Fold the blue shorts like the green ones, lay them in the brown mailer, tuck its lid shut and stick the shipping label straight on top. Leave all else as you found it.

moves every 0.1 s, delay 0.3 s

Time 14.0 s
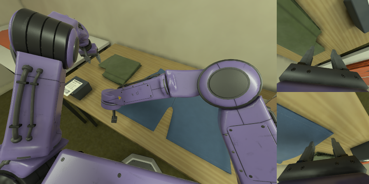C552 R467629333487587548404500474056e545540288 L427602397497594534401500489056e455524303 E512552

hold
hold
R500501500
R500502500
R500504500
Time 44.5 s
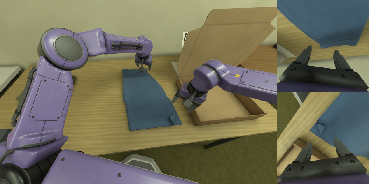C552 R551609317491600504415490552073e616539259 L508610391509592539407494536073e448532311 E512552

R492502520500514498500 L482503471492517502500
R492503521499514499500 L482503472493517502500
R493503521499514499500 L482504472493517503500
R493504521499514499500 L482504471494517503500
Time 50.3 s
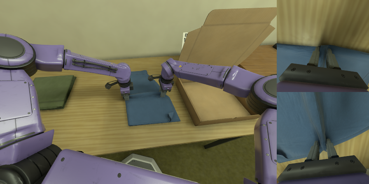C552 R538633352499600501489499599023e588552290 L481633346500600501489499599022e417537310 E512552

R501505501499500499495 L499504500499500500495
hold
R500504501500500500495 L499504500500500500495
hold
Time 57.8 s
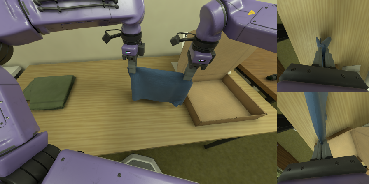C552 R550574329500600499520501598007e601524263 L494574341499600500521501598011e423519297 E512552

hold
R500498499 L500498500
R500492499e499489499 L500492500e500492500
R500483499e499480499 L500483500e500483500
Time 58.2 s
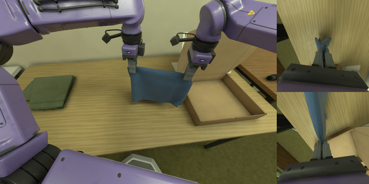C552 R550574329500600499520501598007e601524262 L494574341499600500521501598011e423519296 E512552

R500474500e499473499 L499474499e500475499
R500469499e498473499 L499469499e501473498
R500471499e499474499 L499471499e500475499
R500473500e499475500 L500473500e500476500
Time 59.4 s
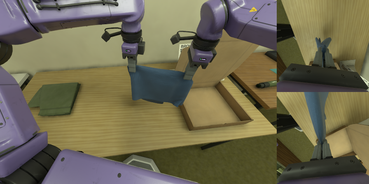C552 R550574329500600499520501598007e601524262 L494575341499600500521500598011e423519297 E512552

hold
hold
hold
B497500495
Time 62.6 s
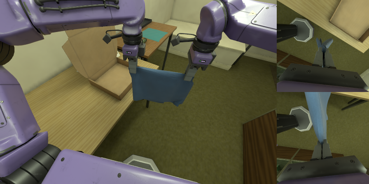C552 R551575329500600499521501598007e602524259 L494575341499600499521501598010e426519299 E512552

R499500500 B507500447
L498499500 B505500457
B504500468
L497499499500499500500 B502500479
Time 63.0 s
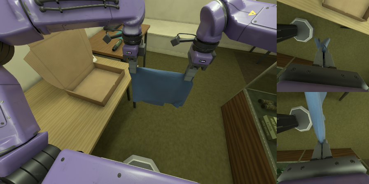C552 R551575329500600499521501598007e601524262 L494575341499600499521501598010e423519297 E512552

B502500491
R498499500 B504500498
R498499501500500499500 B510500501
B519500501
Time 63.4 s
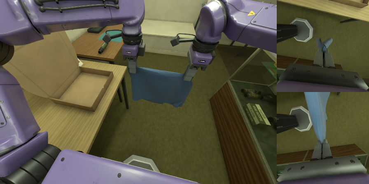C552 R551575329500600499521501598007e601524262 L494575341499600499521501598010e423519297 E512552

B528500500
B536500499
B544500499
B551500499
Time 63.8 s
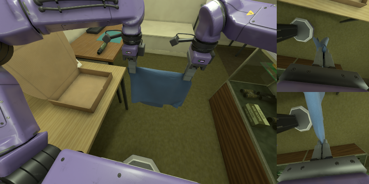C552 R550574329500600500521500598007e601524265 L494574341499600500521500598010e424519299 E512552

B557500499
B561500500
B566500500
B569500501
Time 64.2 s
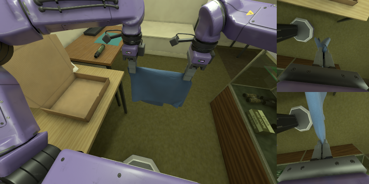C552 R550574329500600499521501598007e601523266 L494575341499600499521501598010e424519300 E512552

B572500501
B573500501
B573500501
B571500501
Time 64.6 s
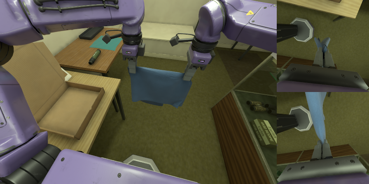C552 R550575329500600499521501598007e601523266 L494575341499600499521501598010e424519300 E512552

B569500501
R500499498 B566500500
B562500500
B556500500
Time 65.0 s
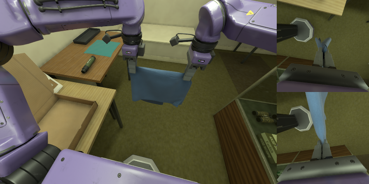C552 R550575329500600499521501598007e601523265 L494575341499600499521501598010e424519300 E512552

B550500501
B543500501
B536500501
B528500500
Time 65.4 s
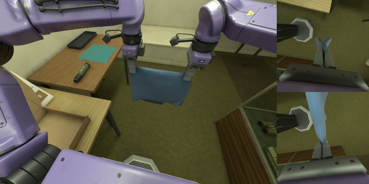C552 R550575329500600499521501598007e600523261 L494575341499600499521501598010e423519296 E512552

B519500500
B510500500
L499498497 B503500502
B500500507
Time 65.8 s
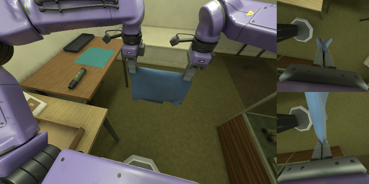C552 R550575329500600499521501598007e600523261 L494575341499600499521501598010e423519296 E512552

B500500514
B501500522
B502500528
L498500501 B503500535
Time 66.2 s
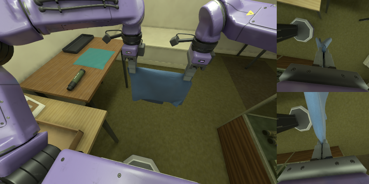C552 R550574329500600499521501598007e600524263 L494575341499600499521501598010e423519297 E512552

R499500500 B504500541
B504500547
B504500552
R499499500 B504500558
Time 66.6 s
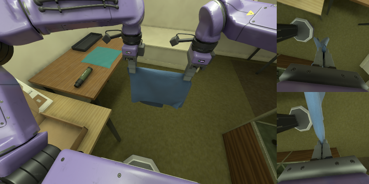C552 R550575329500600499521501598007e600523264 L494575341499600499521501598010e422519295 E512552

B505500563
B505500568
B506500572
R499499500500499500500 B506500576
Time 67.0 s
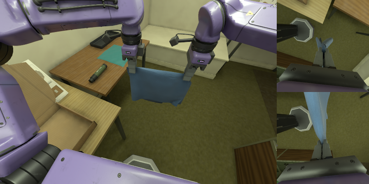C552 R550575329500600499521501598007e599523265 L493575341499600499521501598010e421519295 E512552

L499499500 B506500579
B506500582
L498499499 B506501584
B507501586
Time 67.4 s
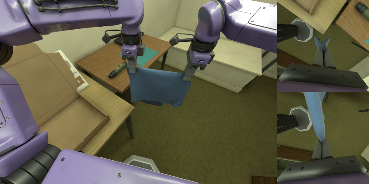C552 R550575329500600499521501598007e599523266 L493575341499600499521501598010e421519294 E512552

B507501587
B507501587
B506501587
B507501587
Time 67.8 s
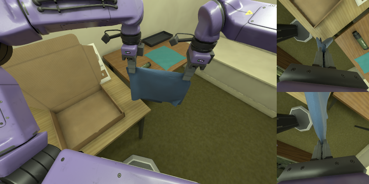C552 R550575329500600499520501598007e600523263 L493575341499600499521501598010e423519296 E512552

B507501585
B507501583
B506501580
B506501578
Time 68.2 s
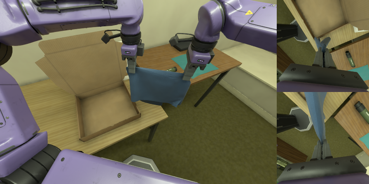C552 R550575329500600499520501598007e599523266 L493575341499600499521501598010e420519295 E512552

L500499499 B505501574
B505501570
B505501565
R501500499 B505501561
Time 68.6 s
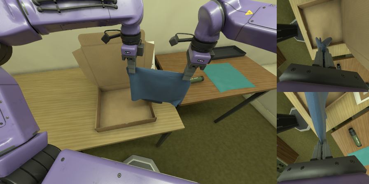C552 R550575329500600499520501598007e599523265 L493575341499600499521501598010e421519294 E512552

B504501555
L501499499 B503501550
B503501544
R501499498 B503501538
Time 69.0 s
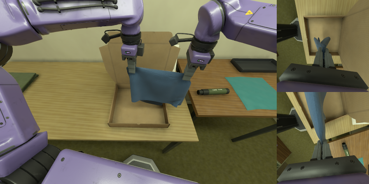C552 R550575329500600499520501598007e600523262 L493575341499600499521501598009e423519296 E512552

B502501531
L501500500 B502500524
B501500517
R502499499500500500500 B501500510
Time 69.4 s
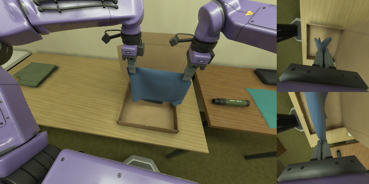C552 R550575329500600499520501598007e600524263 L493575341499600499521501598009e422519296 E512552

L501499500
R501499499
hold
hold
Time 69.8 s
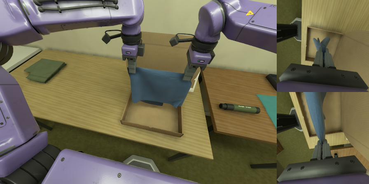C552 R550575329500600499521501598007e601524262 L494575341499600499521501598009e423519296 E512552

hold
hold
E495498
E479493
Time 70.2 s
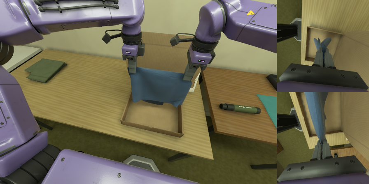C552 R550575329500600499521501598007e600523262 L494575341499600499521501598009e423519297 E512552

E459486
E449483
E460487
hold
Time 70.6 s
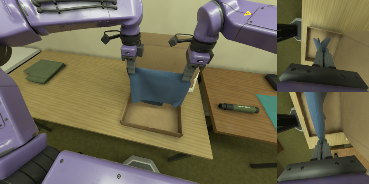C551 R546575331500600499517501599007e599524266 L489575341499600499517501599009e421519293 E510551

hold
hold
hold
hold
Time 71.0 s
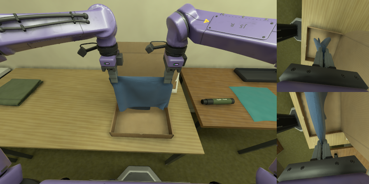C548 R530576336500600499500501600007e592525281 L472576337499600499500501600009e412520279 E500548

hold
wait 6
R500500504502500500500 L500499504502500500500
R500500509504500500500 L500500510504500500500
R499501517507501500500 L500501518507501500500
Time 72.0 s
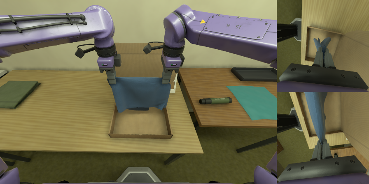C548 R529576336500600499500501600007e592525281 L471576337499600499500501600009e412520278 E500548

R499502522509501500500 L499502523510501500500
R499503525511501500500 L499503526511501499500
R500504525512500500500 L499503526512501499500
R500504525512500500500 L500503526512501499500
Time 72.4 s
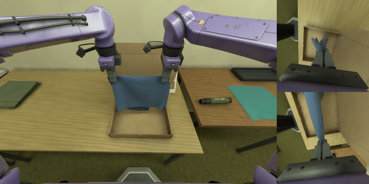C548 R529576342500600506501494600007e591525282 L471577342499600506501494600009e412521280 E500548

R500505525512500500500 L500504526512501500500
R500505525512500500500 L500505526512500500500e498507506
R500506525512500500500 L500506526512500500500
R501507525512500499500 L500506526513500499500
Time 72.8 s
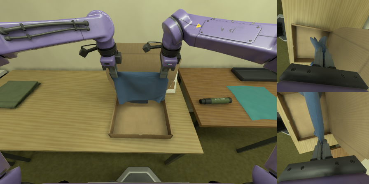C548 R529578351500598521502479598007e591527284 L471578352500598521502479598009e412522281 E500548

R501507525513500499500 L500507525513500499500
R501508524513500500500 L500508524513500499500
R500510523512500500500 L501510523512500500500
R501513520510500500500 L501513520510500500500
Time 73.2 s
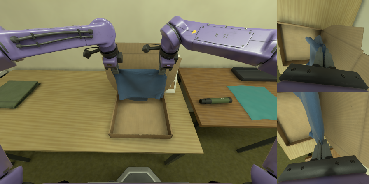C548 R529581360501594535502465594007e591528285 L471581362501593535502465593009e411524283 E500548

R501516518508500500500 L501516518508500500500
R501519513506500500500 L500519513
R500520509 L500520509503500500500
R500518505 L500518505502500500500e498507506
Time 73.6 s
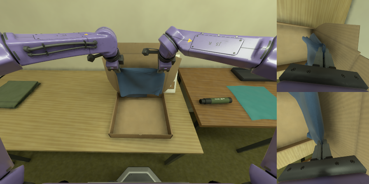C548 R529586369501588548502452588007e592531287 L472586370501588548502452588009e412526285 E500548

R500513503 L500513503
R500507501 L500507501
hold
R501500499501500500500
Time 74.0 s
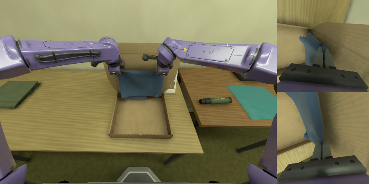C548 R529593371501587549502451587007e592534289 L472593373501587550502450587009e412528287 E500548

hold
L500499499
hold
hold
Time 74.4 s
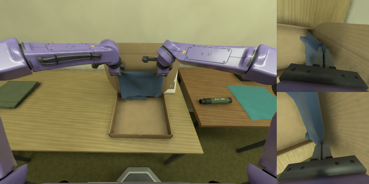C548 R529593371501587550502450587007e592534290 L472593373501587550502450587009e412529288 E500548

hold
hold
hold
hold
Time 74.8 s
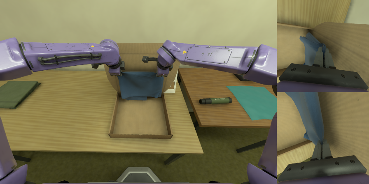C548 R529593371501587550502450587007e592534289 L472593373501587550502450587009e412529288 E500548

hold
hold
hold
hold
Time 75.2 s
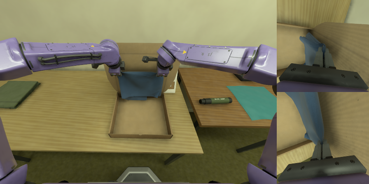C548 R529593371501587550502450587007e592534289 L472593373501587550502450587009e412529288 E500548

hold
hold
hold
hold
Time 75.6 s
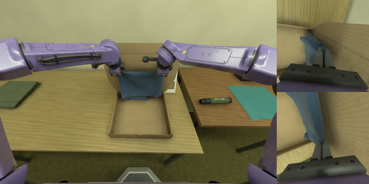C548 R529593371501587550502450587007e592534290 L472593373501587550502450587009e412529288 E500548

hold
hold
hold
hold
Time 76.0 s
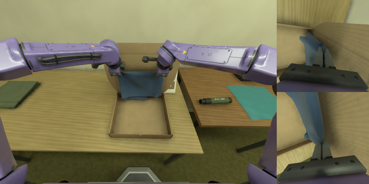C548 R529593371501587550502450587007e592534290 L472593373501587550502450587009e412529288 E500548

hold
hold
hold
hold
hold
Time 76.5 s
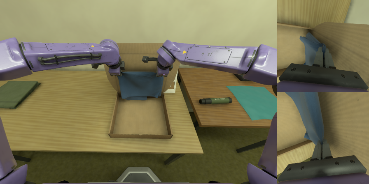C548 R529593371501587550502450587007e592534289 L472593373501587550502450587009e412529288 E500548

hold
hold
R500503499501500499500 L499503499
R500507499 L499507498
R499512497 L499512497
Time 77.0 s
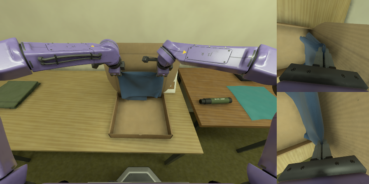C548 R529593371501587550502450587007e592534289 L472593373501587550502450587009e412529288 E500548

R500515495 L499515495501500499500
R500516491 L499516491
R500515488 L500515488
R500513486 L500513486
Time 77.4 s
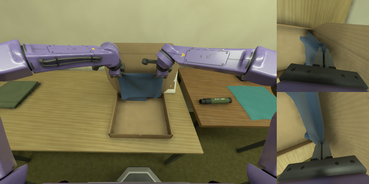C548 R529597371501586550502450586007e592535290 L471597372501587550502450587009e412529288 E500548

R500513485 L500513485
R500513485 L499513485
R500514485 L499513485e496501498
R500513486 L499513485e496501498
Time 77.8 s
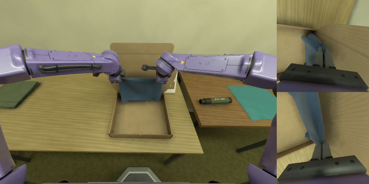C548 R529603366501586550502450586007e594536290 L471603367502586551502449586009e410529287 E500548

R500512485 L500513485e497501498
R500512485 L500512485e498499498
R500512484 L500512484e498499498
R500512484 L499512484e498499498
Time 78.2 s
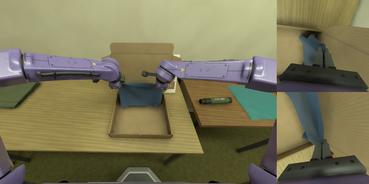C548 R529608360501586550502450586007e596536289 L471608361501586550502450586009e409528286 E500548

R500513484 L499512484499500500500e498500499
R500513485499499500500 L499512484
R500513485 L500512484498500500500
R500512484498500500500 L500513484
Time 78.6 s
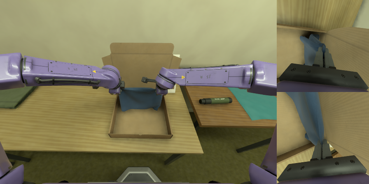C548 R529613354501586550502450586007e597537288 L471613355501587550502450587009e408528285 E500548

R500512484 L500512485498500500500
R500510486498500499500 L499510487
R500508490 L499507490
R500504495499500500500 L499504494499500500500
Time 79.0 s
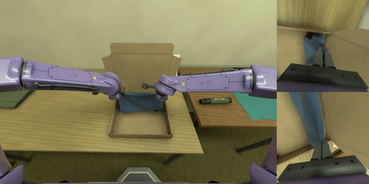C548 R529617349501587549502451587007e598538288 L471617350502587548502452587009e408528285 E500548

hold
hold
hold
hold
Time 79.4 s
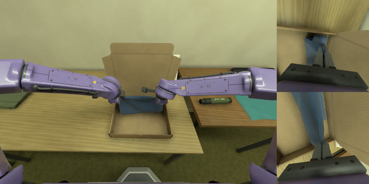C548 R529619347501588547501453588007e599538288 L471619348502588547501453588009e408528285 E500548

hold
R500502496 L500502496
R501505492 L500505492
R501509487499500500500 L500510487499500501500
R500512484498500500500 L500513484498500501500e500502502
R500515481 L500514482e500503502
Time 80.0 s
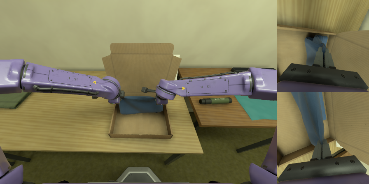C548 R529620345501588547501453588007e599538288 L471620346502588547502453588009e408528285 E500548

R500516481498500499500 L499515482498500500500
R500516481498500499500 L499516482498500500500
R500515482498501500500 L499516481497500500500
R500516482498500500500 L500516482
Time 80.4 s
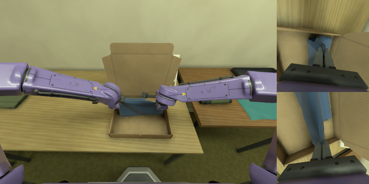C548 R529626338501589545501455589007e599539288 L471626340501589545502455589009e408528285 E500548

R500516482498500500500 L500516482498500500500
R499517482497500500500 L500517483498500500500
R499517483 L499517483497500500500
R500518483497500500500 L499517483497500500500e502506506
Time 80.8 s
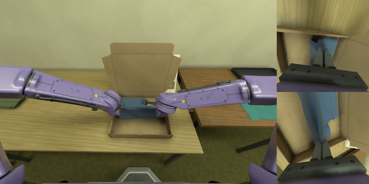C548 R529631333501590543501457590007e599541290 L471631334501590543502457590009e409529287 E500548

R500517484 L499517483497500500500e502508507
R500517483497500500500 L499517483497500500500e503508507
R500518484497500500500 L499518483497500500500e504508507
R500518484497500500500 L499518484497500500500e504508507
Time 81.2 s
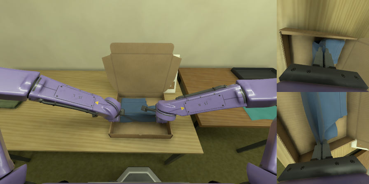C548 R529638326501592540502460592007e599543291 L471638327501592539502461592009e410531289 E500548

R500518484497500500500 L500518484497500500500e504509508
R500518483496500500500 L499518484496500500500e504510508
R500518484496500500500 L499518484496500501500e504509508
R500515486496500500500 L499515486496500500500
